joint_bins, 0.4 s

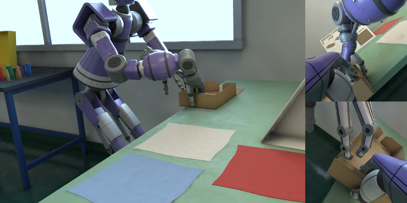R joints 75 32 -42 75 77 -86 -65, 539 -165 817, 0 -13 -99, 0 99 -13, 6, tips 15 42 123, 21 62 123, 4 64 124, -13 62 121. L joints 61 4 -73 113 -18 -91 60, 438 -137 872, 35 -8 -93, -91 22 -36, 96, tips 15 12 123, 21 -94 128, 4 -106 125, -13 -107 121. Torso joints 409. Base. Camera 1123 -1445 1228, -51 82 -27, 86 51 -8

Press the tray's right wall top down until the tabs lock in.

128 128 128 128 128 128 128 1 128 128 128 128 128 128 128 128 128 128 128 128 119 141 105 119 71 160 159 255 128 128 128 128 124 127 128 128 128 128 128 128 128 128 128 128
